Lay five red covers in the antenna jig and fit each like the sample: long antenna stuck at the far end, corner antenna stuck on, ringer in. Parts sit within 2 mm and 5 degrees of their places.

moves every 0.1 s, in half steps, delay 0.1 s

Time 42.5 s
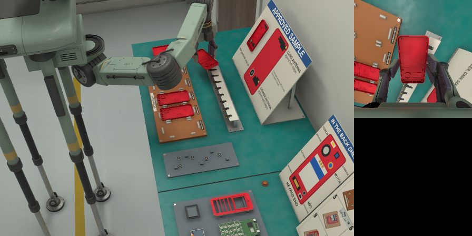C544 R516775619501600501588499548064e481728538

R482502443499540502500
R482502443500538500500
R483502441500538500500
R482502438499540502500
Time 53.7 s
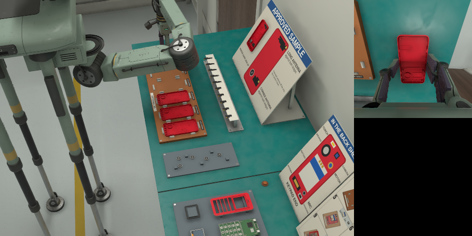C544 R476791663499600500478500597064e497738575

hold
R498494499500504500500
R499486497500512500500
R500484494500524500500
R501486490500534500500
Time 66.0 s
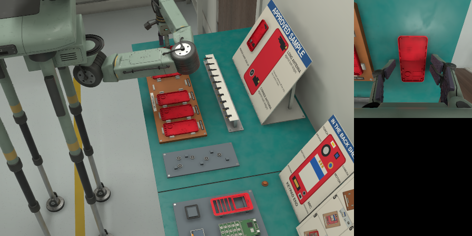C544 R476792663500600500480500598082e498743576

hold
hold
R502500501500500500476
hold
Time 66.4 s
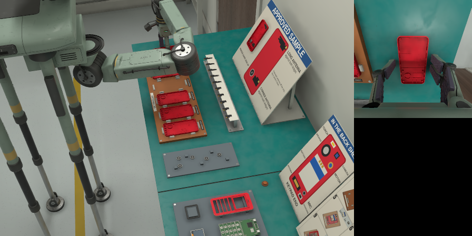C544 R476794663500600500480500598082e498743576

R500500500
hold
hold
hold
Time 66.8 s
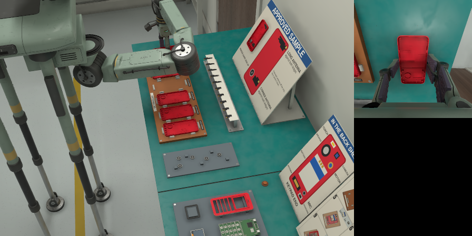C544 R476794663500600500480500598064e498743576

hold
hold
R500500500500500500490
hold
hold
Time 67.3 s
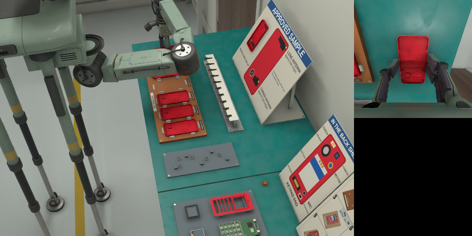C544 R476794663500600500480500598064e498743576

hold
hold
R501490498500510500500
R502480494500520500500
R500476487500530500500
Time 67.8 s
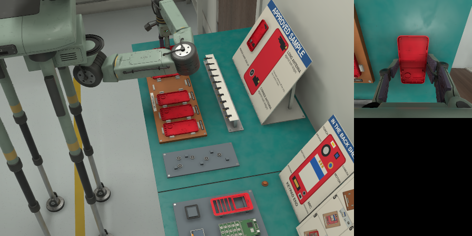C544 R476793663500600500482500598064e498743576

R500482481500534500500
R502486477500538500500
R502488475500540500500
R501490473500540500500
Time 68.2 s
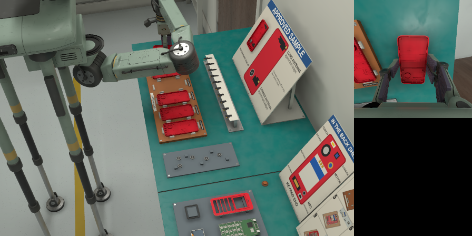C544 R476789659500600500506500600064e497739572

R503492473500540500500
R503494473499540502500
R501494473499540502500
R501494473498540499500
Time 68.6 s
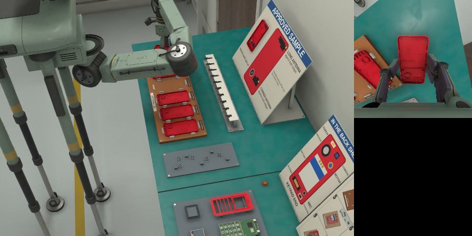C544 R477787654500600500535500594064e495737565

R501494473498540499500
R502496471500540500500
R504496472500538500500
R503496473500538500500
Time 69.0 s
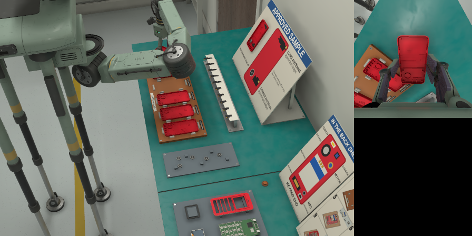C544 R477786648500600500562500579064e493733559

R501496473500540500500
R501496473500540500500
R503496473500538500500
R501498473500540500500
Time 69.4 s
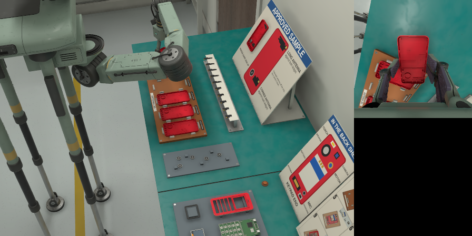C544 R478785642500600500582500558064e490731552

R501498473500540500500
R502498471500540500500
R504498472499538502500
R504498472500540500500
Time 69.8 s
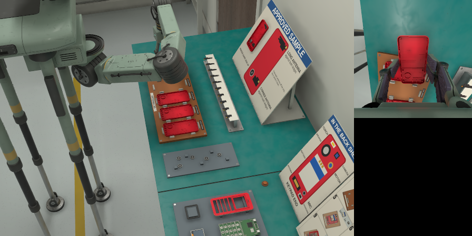C544 R478785637500600500594500535064e486728546

R501498473500540500500
R501498473500540500500
R502498471500540500500
R502500471500540500500
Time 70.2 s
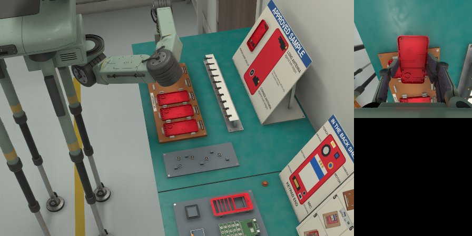C544 R478784630500600500600500502064e481725539

R501500473500540500500e486512474
R501500473500540500500e494530475
R504500472499540502500e488518474
R504500472499540502500e479496476
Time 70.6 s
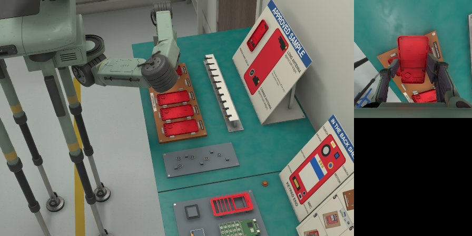C544 R479784624500600501596500473064e477727533

R502500471498540499500e473486474
R501500473498538499500
R501500473500540500500
R501500473500540500500
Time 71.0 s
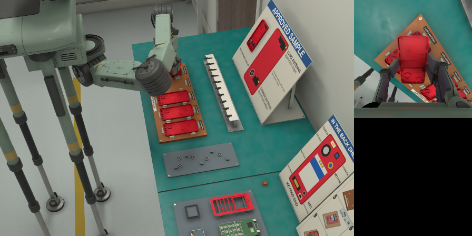C544 R479784618500600500584500446064e472725528

R502502471500540500500
R504502472500540500500e483518475
R504502472500540500500e488530474
R501502473500540500500e481514476
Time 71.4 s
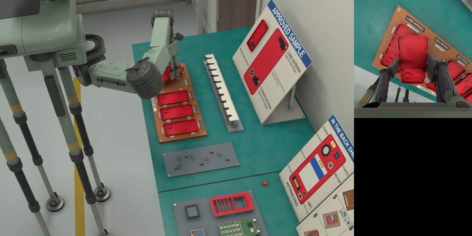C544 R480784613500600500568500426064e467725523

R502502471498540499500e473496475
R501504473498538499500e471490479
R503506473500540500500
R502508475500538500500
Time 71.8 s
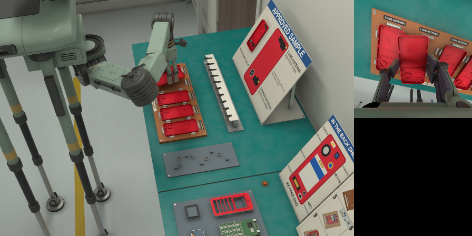C544 R480785606500600500540500408064e462726518

R501512479500536500500
R500516487500522500500
R499516496
R500510500
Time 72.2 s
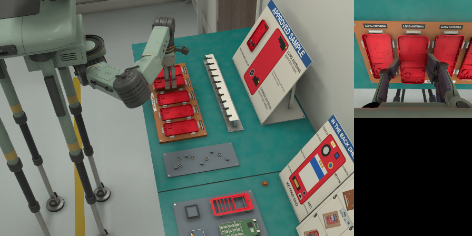C544 R480787602500600500518500402064e457725515

R500504500
hold
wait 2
R502504501
R502508501
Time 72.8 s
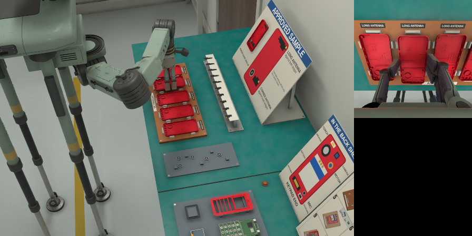C544 R480789602500600500517500401064e457725515

R502510501
R500510500
R500508500
R498508499500500500510
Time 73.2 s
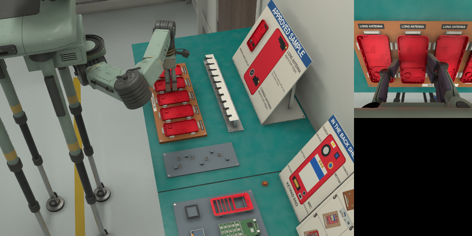C544 R481791602500600500517500401064e457726515

R498504499500500500507
hold
R500500500
hold
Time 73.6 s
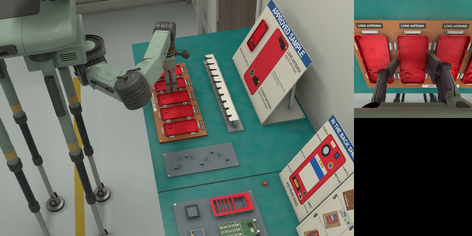C544 R481792602500600500517500401071e457726515

hold
R500486500
R500468500
R500444500
R500432500
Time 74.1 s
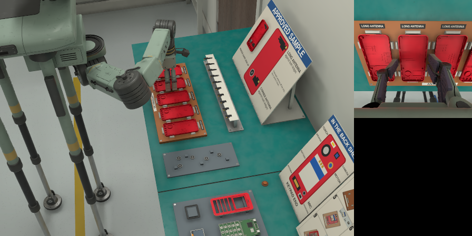C544 R481788602500600500517500401071e457725515

R500452500
R500480500
hold
hold
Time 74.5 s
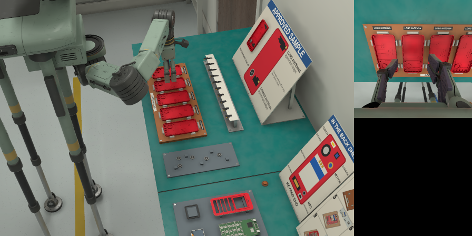C544 R481779602500600500517500401071e455721515

B496500500
B484501500
B470502500
B463503500
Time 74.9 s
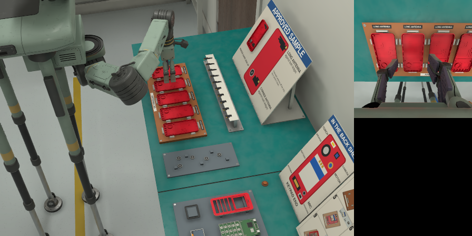C544 R480779602500600500517500401071e453721515

B469503500
R502502501 B484501500
hold
hold
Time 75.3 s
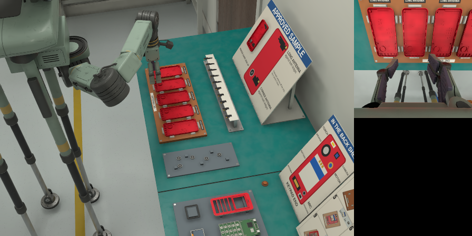C544 R465778601500600500517500401071e440721514

hold
hold
hold
R519494511500500494460e520514505
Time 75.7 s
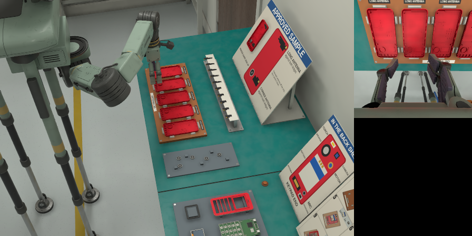C544 R466779600500600500517500401071e441721514

R540486525503500486460e537522515
R566486542503500484460e550510533
R584490555503500484460e555496547
R593496561502500484463e557494554
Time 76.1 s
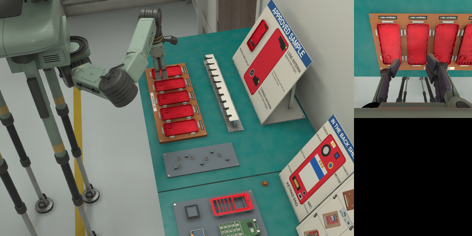C544 R472777604506600501517500401062e447724517

R598498565502500482500e568520558
R598500565504500482500e565526557
R597502562504500482500e552514557
R599504563503500480500
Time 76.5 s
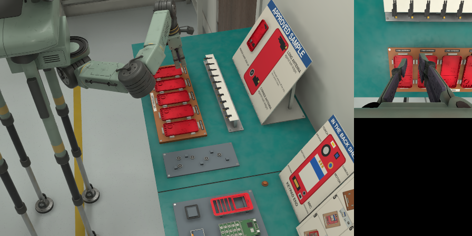C544 R494776618518598503517500401023e461726529

R593508561505500480500
R578512549504500482500
R559514536504500482500
R532516522503500486500
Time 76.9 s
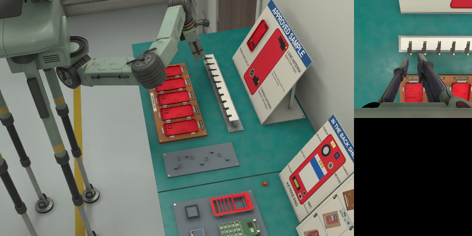C544 R513778630529596505517500401022e469727541

R512516508
R502510501
hold
hold
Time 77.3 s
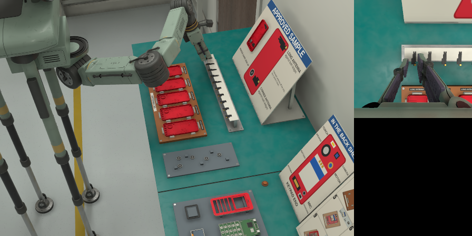C544 R517781633535594506517500401022e471728543

hold
hold
R503506499501498498500
R503512499
R503514499
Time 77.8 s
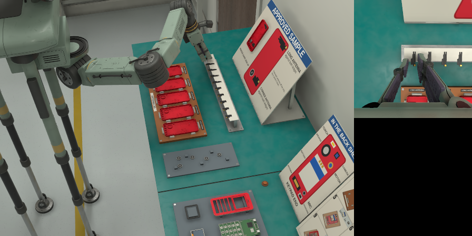C544 R518782633535593506518500402022e471728542

R500510500
R500504500
hold
R500502500500500500487
hold
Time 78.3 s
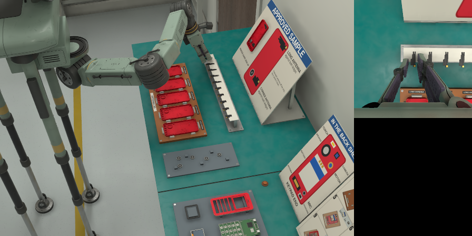C544 R518783633536593507518500402022e471729542

hold
R501502498
hold
hold
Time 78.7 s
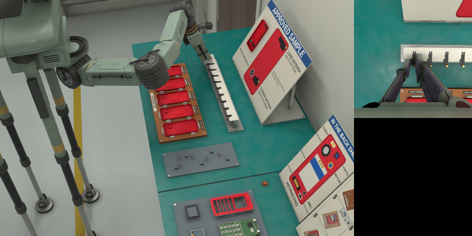C544 R518783633536593507518500402012e471729542

R502502501499502502495
hold
R500502500500500500500
hold
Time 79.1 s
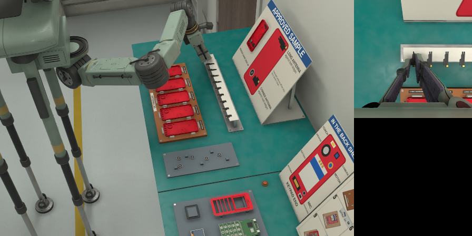C544 R518783633535593506517500401012e471729542

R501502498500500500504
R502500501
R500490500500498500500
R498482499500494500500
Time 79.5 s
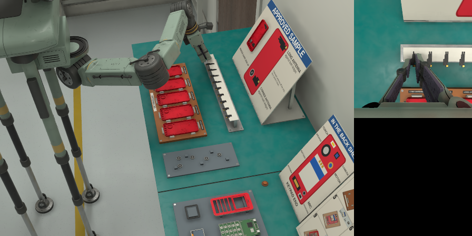C544 R518783633535593507517500402012e471729542

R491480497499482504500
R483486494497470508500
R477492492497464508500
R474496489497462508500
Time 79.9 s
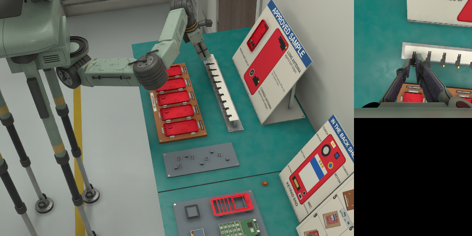C544 R516780632533594509526500403012e469729540

R474498489497462509500
R476500491495464509500
R474502491495464509500
R472502488493462508500
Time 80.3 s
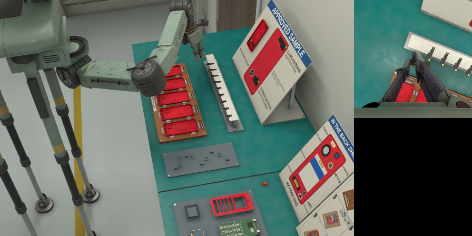C544 R511779630523596515554500416012e468732536

R474502489494462506500
R476504489494462506500
R474504489494462506500
R474504489494464506500
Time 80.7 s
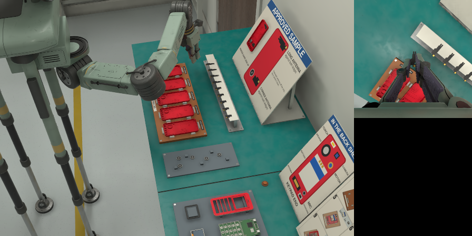C544 R505780628514598516575500434012e467735534

R474506489492462506500
R476506489492462506500
R476506489492464504500
R474508489490464503500e506516502
